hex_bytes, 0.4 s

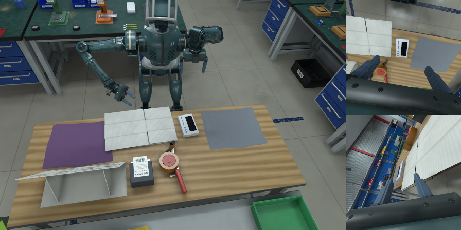R -215 1090 959, 78 10 -62, -41 82 -39, 50. L 147 776 914, 1 100 -9, 100 -1 9, 110. Base. Camera 1167, 4 79 61, 100 -5 0

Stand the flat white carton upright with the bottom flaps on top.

77C8368028288E8B3B8B0800800800800800800000800800800
